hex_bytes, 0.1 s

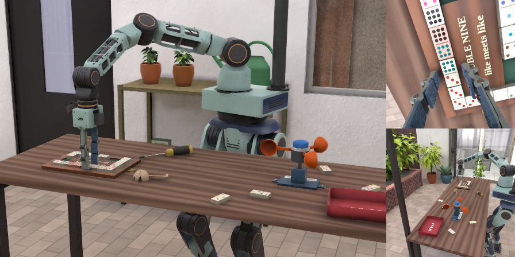R -341 550 1754, 0 100 0, 36 0 93, 46. Base. Camera 590, 0 24 97, 100 0 0

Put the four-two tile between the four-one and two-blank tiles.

7987FF77880280380FAAF800800800
